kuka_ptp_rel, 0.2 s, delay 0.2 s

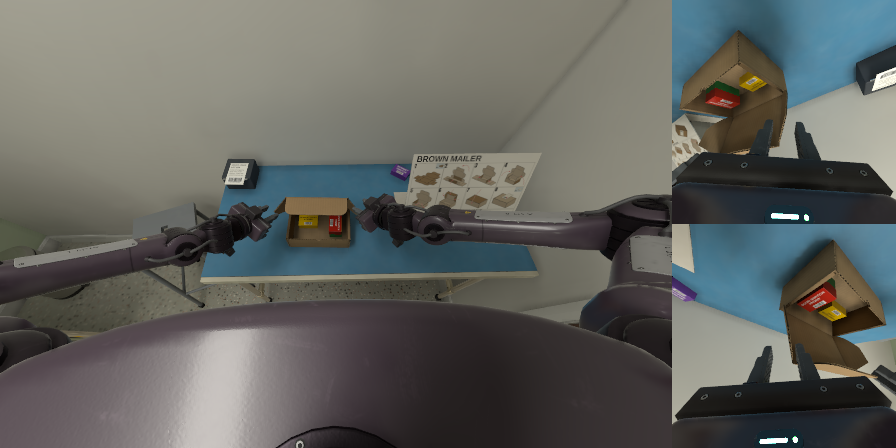R joints 64 53 -109 112 1 -37 68, 509 -90 198, 67 36 -66, -60 78 -18, 32. L joints 56 70 -104 113 7 -22 55, 497 202 187, 69 -35 -64, 60 77 23, 31. Torso joints 905. Base. Camera 121 -1 798, 48 -1 -88, -2 -100 0

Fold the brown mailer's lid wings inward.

R: PTP_REL {A1 -0.03, A2 0.07, A3 -0.01, A4 0.12, A5 0.06, A6 -0.04, A7 -0.06}
L: PTP_REL {A1 0.05, A2 -0.16, A3 0.07, A4 -0.08, A5 -0.13, A6 -0.09, A7 0.09}
